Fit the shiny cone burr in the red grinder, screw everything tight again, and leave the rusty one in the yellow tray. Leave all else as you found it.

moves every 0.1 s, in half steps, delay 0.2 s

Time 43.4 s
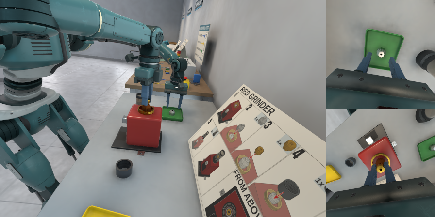C526 R493563385500600500513500599022e446500328 L524592446500600500400500507050e471510493

R502500501498384499500e500502500
R502500501499384498500
R501500502499384498500
R501500502498384499500
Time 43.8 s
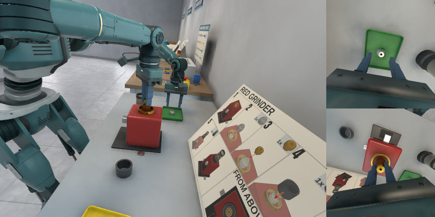C526 R493563385500600500433500575022e447502328 L524592446500600500400500507050e471510493

R501500502498384499500
R501500502500384500500
R501500502500386500500
R499500502501386498500
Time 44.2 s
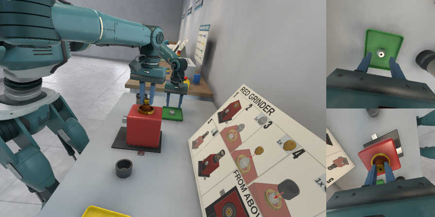C526 R493563385500600500400500498022e447504327 L524592446500600500400500507050e471510493

R499500502501384498500
R499500502500384500500
R499500502500386500500e500500500
R499500502499386498500
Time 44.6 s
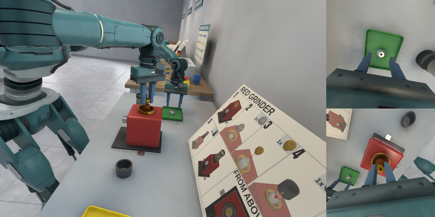C526 R493563385500600500444500417022e447506327 L524592446500600500400500507050e471510493

R499500502499384498500
R499500502500386500500
R499500502500390500500
R499500502498408499500
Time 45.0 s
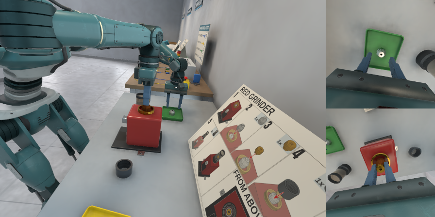C526 R493563385500600500527500404022e447507327 L524592446500600500400500507050e472510493

R499500502498434499514
R499500502500462500513
hold
R501500498
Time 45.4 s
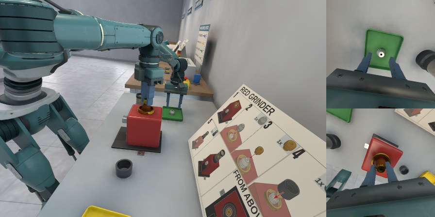C526 R493563386500600500563500422035e447508327 L524592446500600500400500507050e472510493

hold
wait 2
R500500500500550500500
R500500500500600500500
R500500500500618500500
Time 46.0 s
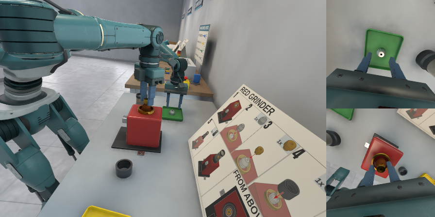C526 R493563386500600500560500420035e447508327 L524592446500600500400500507050e472510493

R500500500502618501500e499486502
R500500500502620501500
R500500500500620500500
R500500500500620500500
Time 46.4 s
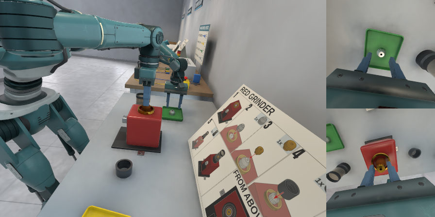C526 R493563386500600500477500403035e447506327 L524592446500600500400500507050e471510493

R500500500502620501500
R500500500502618501500
R500500500500620500500
R500498500500620500500
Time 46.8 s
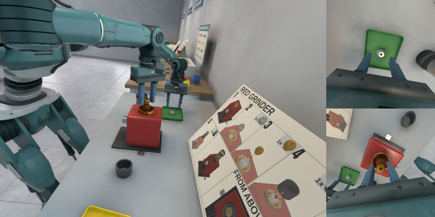C526 R493563386500600500405500467035e447505327 L524592446500600500400500507050e471510493

R500500500502620501500
R500500500502620501500e498484501
R500500500500620500500
R500498500500620500500
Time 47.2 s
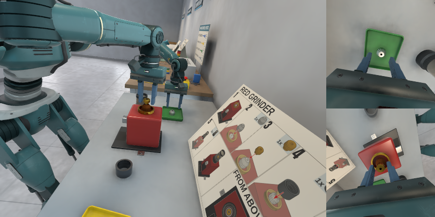C526 R493563386500600500410500544035e447503327 L524592446500600500400500507050e471510493

R500500500500618500500
R500500500500618500500
R500500500500620500500
R500500500502620501500
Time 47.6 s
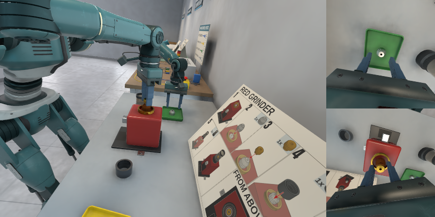C526 R493563386500600500478500598035e446500328 L524592446500600500400500507050e471510493

R500500500502620499500
R501500498500620500500
R500500500500618500500
R499500502502620501500e498478508
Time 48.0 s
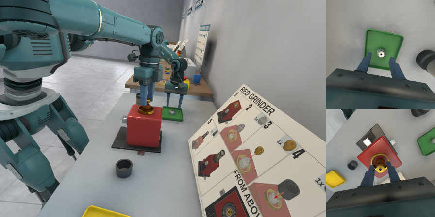C526 R493563385500600500563500578035e446498328 L524592446500600500400500507050e471510493

R500500500502612501465
R500498500500570500500
R500500500500524500500
R500500500500504500500
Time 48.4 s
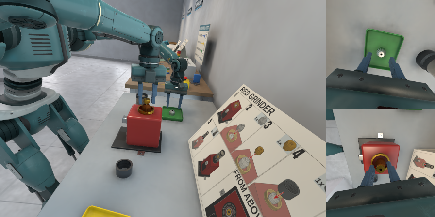C526 R493563386500600500600500504023e446494330 L524592446500600500400500507050e471510493

hold
hold
R500500500500492500500
R500500500500452500500
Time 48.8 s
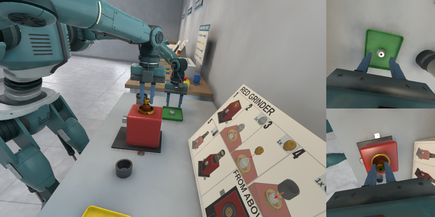C526 R493563386500600500600500502022e446494330 L524592446500600500400500507050e471510493

R500500500500410500500
R500500500500390500500
R502500501498386499500
R502500501498384499500
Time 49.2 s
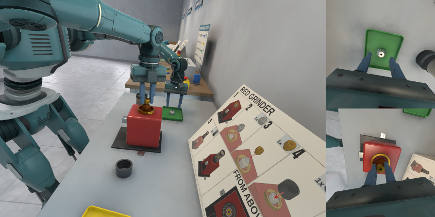C526 R493563386500600500584500554022e446497329 L524592446500600500400500507050e471510493

R502500501498384499500
R502500501500384500500
R502500501498386499500
R502500501498386499500
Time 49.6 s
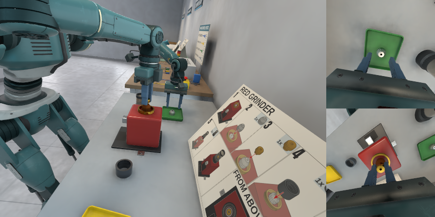C526 R493563385500600500513500599022e446500328 L524592446500600500400500507050e471510493

R502500501500384500500
R502500501501386498500e502504501
R501500502499386498500
R501500502498386499500
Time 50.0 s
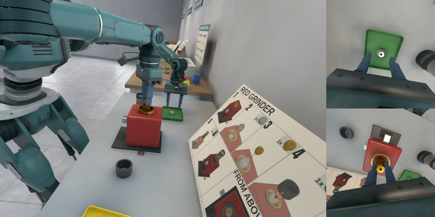C526 R493563385500600500426500568022e447502327 L524592446500600500400500507050e471510493

R501500502498384499500
R501500502501384498500
R501500502501384498500
R501500502500384500500
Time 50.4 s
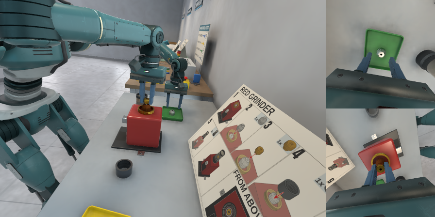C526 R493563385500600500400500499022e447504327 L524592446500600500400500507050e471510493

R499500502500386500500
R499500502501386498500
R499500502501384498500e499500498
R499500502499386498500
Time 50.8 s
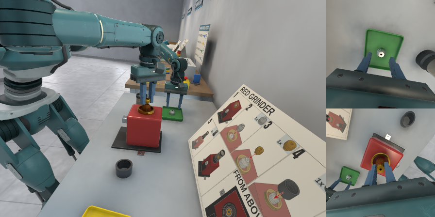C526 R493563385500600500444500417022e447506327 L524592446500600500400500507050e471510493

R499500502499386498500
R499500502500386500500
R499500502500388500500
R499500502500406500500
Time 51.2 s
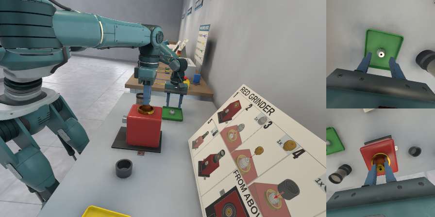C526 R493563385500600500526500403022e447507327 L524592446500600500400500507050e471510493

R499500502498430499514
R499500502498464499513
R500500500500488500500
hold
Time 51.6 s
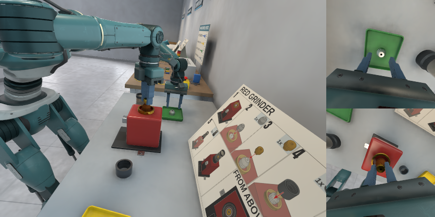C526 R493563386500600500563500422033e447508327 L524592446500600500400500507050e471510493

hold
hold
R500502500500546500500
R500502500500594500500
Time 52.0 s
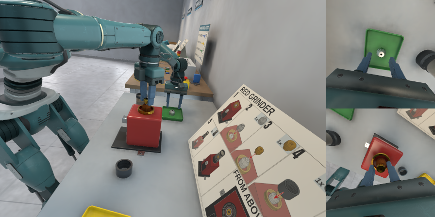C526 R493563386500600500563500423035e447508327 L524592446500600500400500507050e471510493

R500500500500612500500e499488502
R500498500502612501500
R500498500502614501500
R500500500502614501500
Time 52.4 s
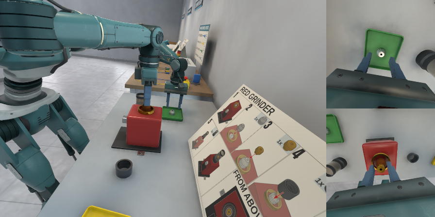C526 R493563386500600500482500402035e447506327 L524592446500600500400500507050e471510493

R500500500500612500500
R500500500500612500500
R500500500502612501500
R500500500502612501500e498490499
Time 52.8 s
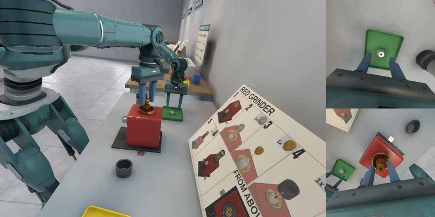C526 R493563386500600500415500448035e447506327 L524592446500600500400500507050e471510493

R500500500500614500500
R500500500500614500500
R500500500502612501500
R500500500502612501500
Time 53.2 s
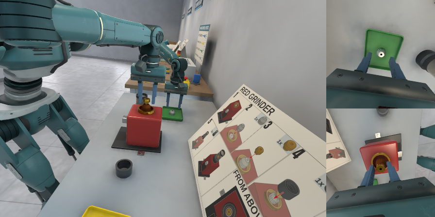C526 R493563386500600500402500519035e447504327 L524592446500600500400500507050e471510493

R500500500500612500500
R500500500500614500500e499484504
R500500500500612500500
R500500500500612500500
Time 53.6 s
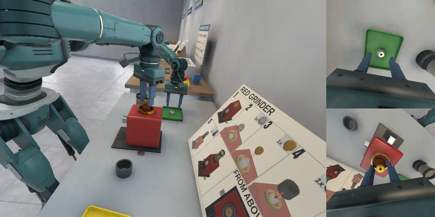C526 R493563386500600500449500586035e447502328 L524592446500600500400500507050e471510493

R500500500500612500500
R500500500502614501500
R500500500502612501500
R500500500500612500500
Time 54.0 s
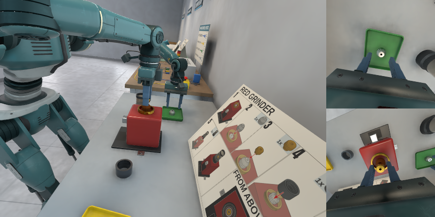C526 R493563386500600500531500595035e446500328 L524592446500600500400500507050e472510493

R500500500500614500500e496478505
R500500500500606500465
R501498498500566500500
R500500500500524500500
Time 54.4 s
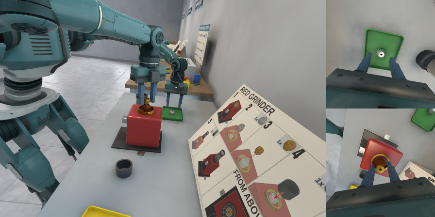C526 R493563386500600500591500542032e446496329 L524592446500600500400500507050e472510493

R500500500
hold
hold
R502500501500492500500
R502500501500452500500
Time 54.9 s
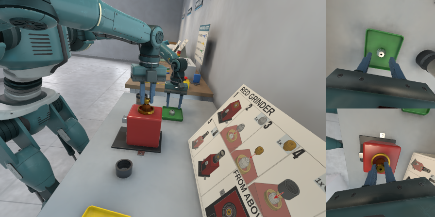C526 R493563386500600500595500532021e446496329 L524592446500600500400500507050e472510493

R502500501500410500500
R502500501500390500500
R502500501500386500500
R502500501500386500500
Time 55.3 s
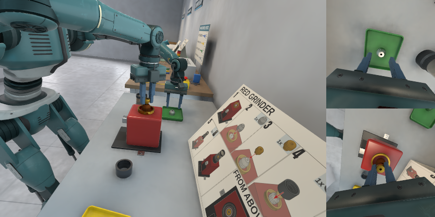C526 R493563386500600500572500570021e446498329 L524592446500600500400500507050e471510493

R502500501499386498500
R502500501499386498500
R502500501500386500500
R502500501500386500500
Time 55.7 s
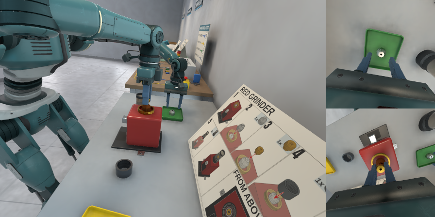C526 R493563385500600500485500599021e446501328 L524592446500600500400500507050e472510493

R501500502498386499500
R501500502498386499500e500504500
R501500502498386499500
R501500502501386498500
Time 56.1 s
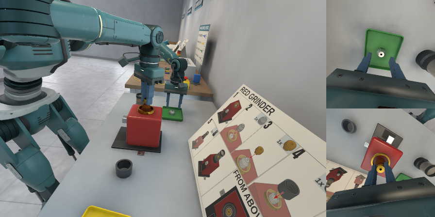C526 R493563385500600500416500555021e447503327 L524592446500600500400500507050e472510493

R501500502501384498500
R501500502498386499500
R501500502498388499500
R499500502501386498500
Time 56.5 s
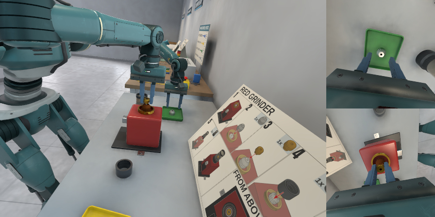C526 R493563385500600500401500483021e447505327 L524592446500600500400500507050e472510493

R499500502501386498500
R499500502500386500500e500500500
R499500502500388500500
R499500502500388500500
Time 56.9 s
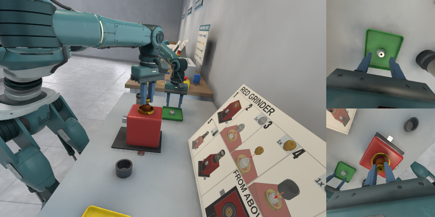C526 R493563385500600500456500410021e447506327 L524592446500600500400500507050e472510493

R499500502500386500500
R499498502500386500500
R499496502500394500500
R500492500499434498500
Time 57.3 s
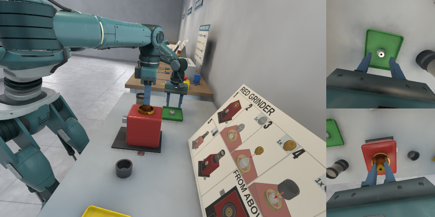C526 R493562386500600500538500408021e447508327 L524592446500600500400500507050e472510493

R500490500
R500492500500496500500
hold
hold
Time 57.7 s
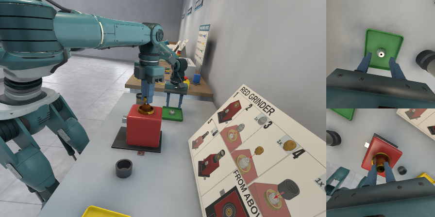C526 R493561386501600500564499423021e447507327 L524592446500600500400500507050e471510493

R500490500500502500500
R501478496500504500500
R505470476500508500500
R509468450500512500500
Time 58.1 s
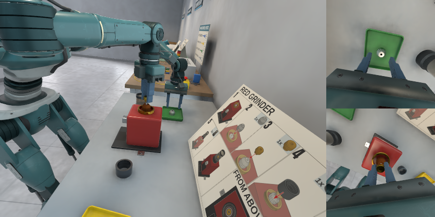C526 R493559385500600500563500422021e447506327 L524592446500600500400500507050e472510493

R516480419500518500500
R521496396500522500500
R521518387500524500500
R521536389500524500500e471516452
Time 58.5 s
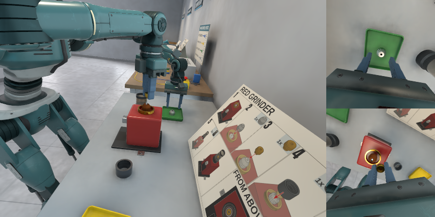C526 R496554373500600500554500416021e442505318 L524592446500600500400500507050e472510493

R518560403500524500500e476524462
R518580418500524500500e481532471
R515598436498524499500
R510608451498524499500
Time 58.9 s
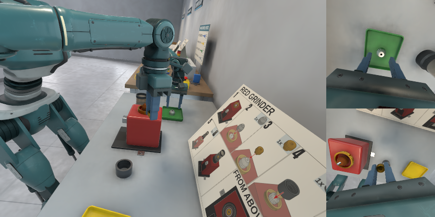C526 R500564350500600501538501408021e437510309 L524592446500600500400500507050e471510493

R507614471500524500500
R503614482501522498500
R502600492501516498500
R501580498500508500500
